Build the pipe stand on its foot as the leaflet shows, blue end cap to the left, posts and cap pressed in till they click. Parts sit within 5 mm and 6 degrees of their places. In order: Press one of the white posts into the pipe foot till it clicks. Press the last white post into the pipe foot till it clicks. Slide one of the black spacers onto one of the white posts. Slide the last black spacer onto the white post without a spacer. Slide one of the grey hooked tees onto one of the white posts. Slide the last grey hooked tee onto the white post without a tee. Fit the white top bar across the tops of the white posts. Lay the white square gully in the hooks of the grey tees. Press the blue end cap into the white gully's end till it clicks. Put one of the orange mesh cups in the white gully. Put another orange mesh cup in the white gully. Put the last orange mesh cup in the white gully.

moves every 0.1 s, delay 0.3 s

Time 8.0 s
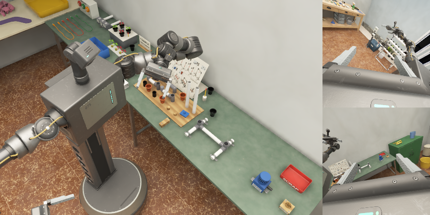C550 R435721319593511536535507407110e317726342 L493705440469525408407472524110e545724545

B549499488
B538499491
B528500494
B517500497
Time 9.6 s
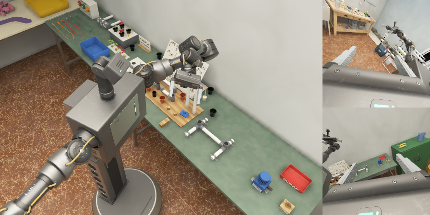C550 R490721303585511551551507414110e368726306 L526705433486525404404472507110e565724540

B502500583
B501500581
B501500578
B502500573
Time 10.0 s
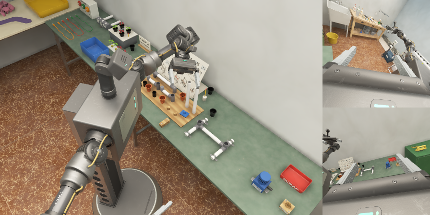C550 R524721321571511570569507428110e404726294 L529705456508525404405472484110e541724568

B502500568
R500500499 B501500561
B501500553
B501500543
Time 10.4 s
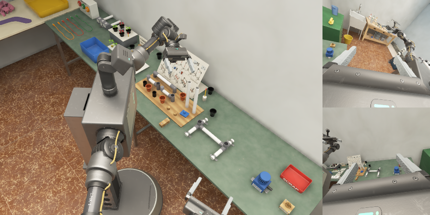C550 R552721345553511584584507446110e442726292 L526705477530525408411472464110e513724590

R498499498 L499500499 B501500533
L500500498 B500500524
B500500512
R499500498
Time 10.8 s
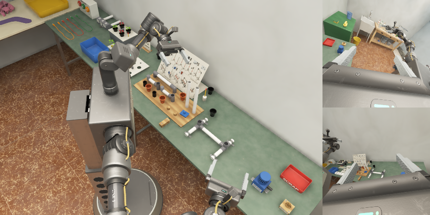C550 R567721364541511591591507459110e467726296 L522705491543525413417472451110e491724601

hold
hold
hold
hold
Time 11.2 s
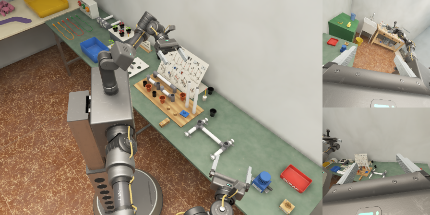C550 R569721367538511592592507461110e474726297 L521705493546525415419472448110e484724603

L509498509
L519498517
L531503526500502501500
L539510532501503502500
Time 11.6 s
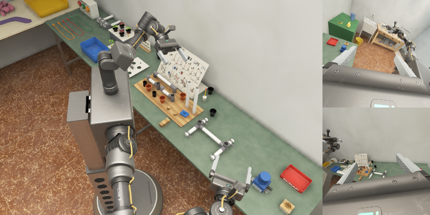C550 R569721367538511592592507461110e474726297 L521705493546525415419472449110e484724603

L545518537502502504500
L547524539504500505496
L546529539506497506500
L544533538508495508488
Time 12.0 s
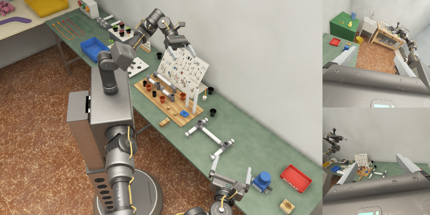C550 R569721367538511592592507461110e474726297 L534707504542527413418471451110e482730605

L541538538510492509500
L540542539512489509490
L537545539513486508500
L534549539514483508491
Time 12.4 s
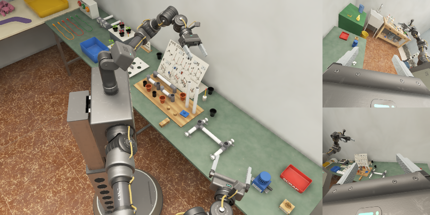C550 R569721367538511592592507461110e474726297 L553720520542538418423467445098e483733605

L528553537514480507500
L523556535513478506493
L516559533513476505500
L510561531512475504500
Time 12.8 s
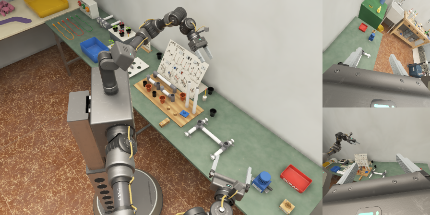C550 R569721367538511592592507461110e474726297 L568739536551557435439471426079e485732603

L503561527511474503500
L496560522510474502500e496517501
L489560517509474502500e499517499
L483561514508474502497e503516497
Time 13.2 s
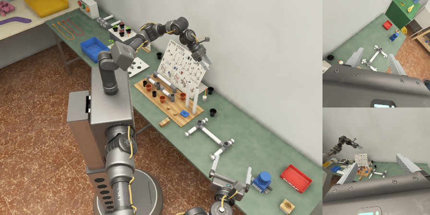C550 R569721367538511592592507461110e474726297 L574767550564570469473483405072e484739604

L477560510507476502500e507511495
L473559506506478502500e514504492
L472555503505482502500e518499490
L474550501504486502500e519499490
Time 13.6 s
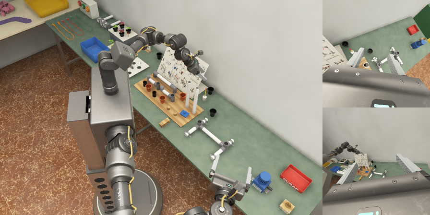C550 R569720367538511592592507461110e474725297 L569789556568573498505493400069e484745604

L480541500502492501500e510504492
L488531499
L495522500
L501514501
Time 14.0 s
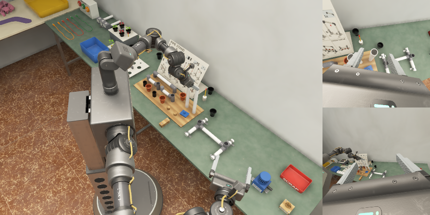C550 R569721367538511592592507461110e474726297 L559810557564574518528500404069e489746600

L503507501
hold
hold
hold
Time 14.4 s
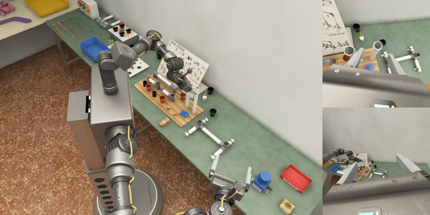C550 R569720367538511592592507461110e474726297 L557819557564574519529500404069e489750600

hold
hold
L506506503500500500477
L511513504
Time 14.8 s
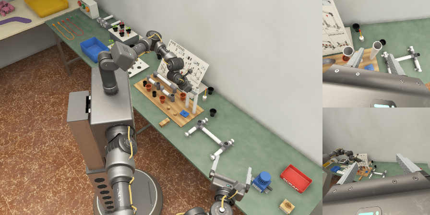C550 R569721367538511592592507461110e474726297 L557819557564574519529500404069e489751600

L515519505
L516521506
L515519506
L512514504
